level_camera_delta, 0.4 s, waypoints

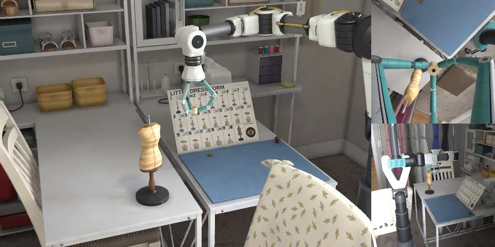R 22 633 1561, 0 100 -1, 47 -1 -88, 22, tips 0 -16 167, 16 9 168, -15 9 167. Base. Camera 1698, -1 39 92, 100 1 0

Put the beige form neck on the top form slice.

R344460413500500501485t500503499i496497498m504498498 B500500500
